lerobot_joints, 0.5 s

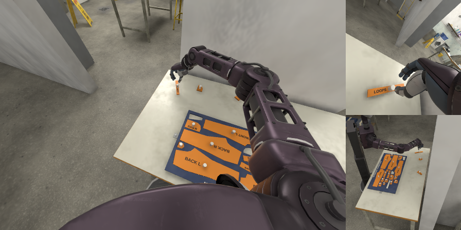R joints 77 29 -86 59 92 -47 -18, 651 -105 861, -1 -1 -100, 72 69 -1, 23, tips 12 22 105, 20 57 105, 6 57 105, -8 34 55, -18 33 50. Torso joints 633. Base. Camera 128 -8 1340, 52 -8 -85, -14 -99 0
{"j1.pos": 77.1, "j2.pos": 29.1, "j3.pos": -86.0, "j4.pos": 59.1, "j5.pos": 92.2, "j6.pos": -46.8, "j7.pos": -18.3, "grip.pos": 28, "thumb_x.pos": 12.4, "thumb_y.pos": 21.6, "thumb_z.pos": 104.5, "index_x.pos": 20.1, "index_y.pos": 57.0, "index_z.pos": 105.2, "middle_x.pos": 5.7, "middle_y.pos": 57.3, "middle_z.pos": 105.1, "ring_x.pos": -8.1, "ring_y.pos": 33.9, "ring_z.pos": 55.1, "little_x.pos": -18.0, "little_y.pos": 32.5, "little_z.pos": 49.6, "t1.pos": 633.4, "forward.pos": 0.0, "left.pos": 0.0, "turn_left.pos": 0.0}

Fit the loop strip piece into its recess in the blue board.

{"j1.pos": 77.1, "j2.pos": 29.1, "j3.pos": -86.0, "j4.pos": 59.1, "j5.pos": 92.2, "j6.pos": -46.8, "j7.pos": -18.3, "grip.pos": 29, "thumb_x.pos": 12.5, "thumb_y.pos": 21.1, "thumb_z.pos": 104.6, "index_x.pos": 20.0, "index_y.pos": 57.3, "index_z.pos": 105.2, "middle_x.pos": 5.7, "middle_y.pos": 57.8, "middle_z.pos": 105.1, "ring_x.pos": -8.1, "ring_y.pos": 33.9, "ring_z.pos": 55.2, "little_x.pos": -17.7, "little_y.pos": 32.6, "little_z.pos": 49.2, "t1.pos": 633.5, "forward.pos": -1.7, "left.pos": -1.0, "turn_left.pos": 0.0}
